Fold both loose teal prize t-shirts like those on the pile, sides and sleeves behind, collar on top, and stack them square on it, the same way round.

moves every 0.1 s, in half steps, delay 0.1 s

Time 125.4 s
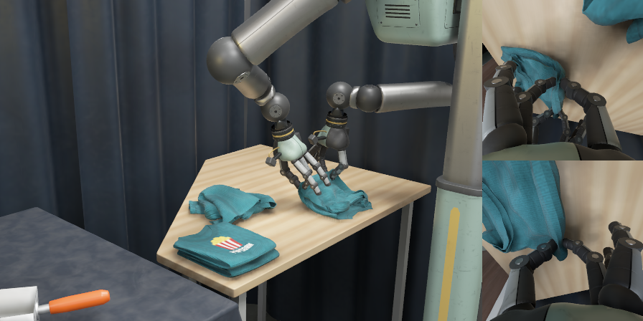C517 R568636663494599508435490575003t500485643i523577645m500505646r477578645e661573655 L544636641532594513429515569003t500504644i523422645m500484647r477422645e496543566

R498458499505496504500 L500458496510498511500
R496456498505496504500 L497454497512498512500
R494452499504496506500 L495452496513498515500
R492448499504494506500e498498519 L495448496513498516500
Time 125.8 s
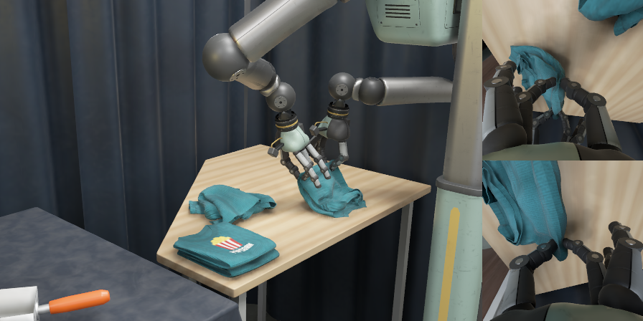C517 R567627664490599511433485573003t500485643i523577645m500505646r477578645e662572662 L543627641523595521427503568003t500505644i523422645m500484647r477422645e493540560

R490444498505494504500 L493444497514498517500
R485440500506494507500 L488440497517498516500e486474477
R483440499506496507500 L484440497513500515500e482470481
R478436501507498505500 L481438498510500511500
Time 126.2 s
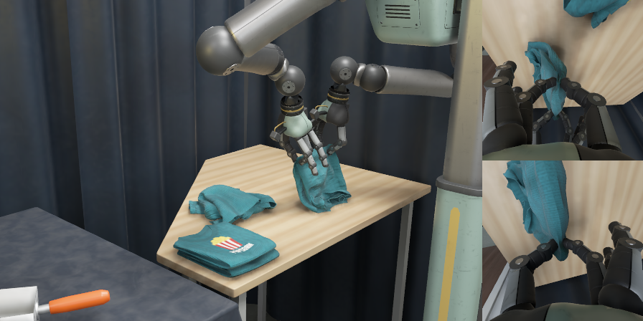C517 R565615662485598514431479569003t500485643i523577645m500505646r477578645e660572668 L541614640511594532427486567003t500505644i523422645m500484646r477422645e490535556

R498504506498500499500 L498504506498500499500 B500500500
B501500500
R498520506496500498500
hold
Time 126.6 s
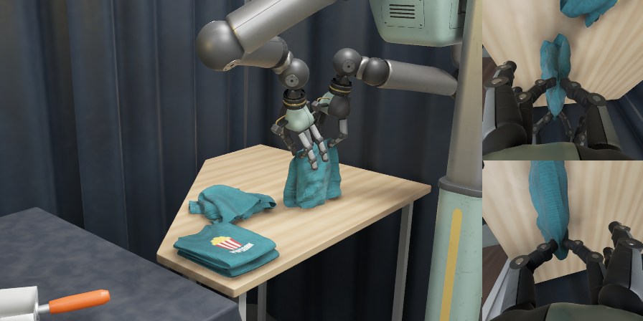C517 R564612662484598515431478569003t500485643i523577645m500505646r477578645e660571667 L541613640510594533427485567003t500505644i523422645m500484646r477422645e490535556

hold
R504498502500500500500
Re502502490
hold
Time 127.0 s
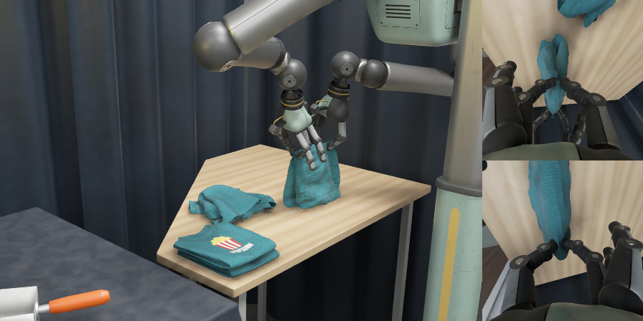C517 R564614662485598514431480570003t500485643i523577645m500505646r477578645e660572667 L540613640510594532427485567003t500505644i523422645m500484646r477422645e490535556

Re503502482
hold
hold
hold
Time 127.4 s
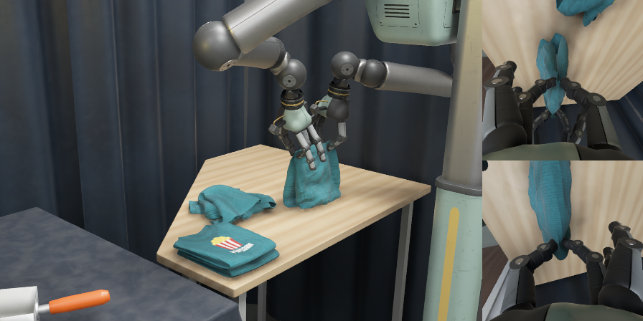C517 R564614662485598514431480570003t500485643i523577645m500505646r477578645e661572664 L540613641511594532427485567003t500505644i523422645m500484646r477422645e490535556

hold
hold
hold
hold
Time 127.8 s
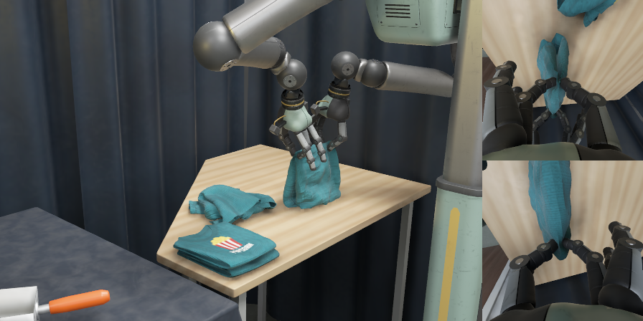C517 R564614662485598514431480570003t500485643i523577645m500505646r477578645e661572664 L540613640511594532427485567003t500505644i523422645m500484646r477422645e490535556

hold
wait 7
R494492493494498504500 L493494491502500501500
R486484487489498510500 L486488481504500502500
R482480486487498514500 L485484478504498502500
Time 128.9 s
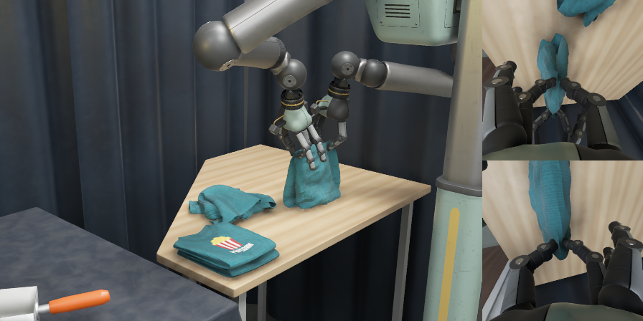C517 R563613661483598511431481570003t500485643i523577645m500505646r477578645e662573658 L539612639510594533427484567003t500505644i523422645m500484646r477422645e489533553

R482476490488498512500 L484482482503498503500
R482472492493498510500 L481476488504500506500
R478468495499500508500 L480470491504500506500
R476464500501498507500 L480464496505500504500
